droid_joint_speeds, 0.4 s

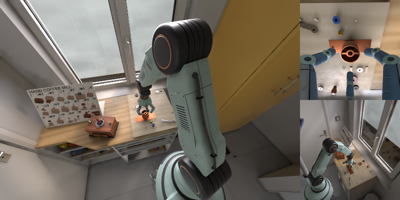R joints 1 26 117 1 33 -46, 429 -4 113, -1 0 -100, 71 70 0, 76, tips 0 -46 147, 40 23 146, -40 23 146. Torso joints 315. Base. Camera 37 173 733, 57 -31 -76, -48 -88 0

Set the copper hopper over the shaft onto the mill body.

[0.00, 0.12, 0.01, 0.01, -0.14, -0.04, 0.47, 0.000, 0.000, 0.000, 0.000, 0.000, 0.000, 0.000, 0.000, 0.000, 0.000, 0.000, 0.000, 0.000]
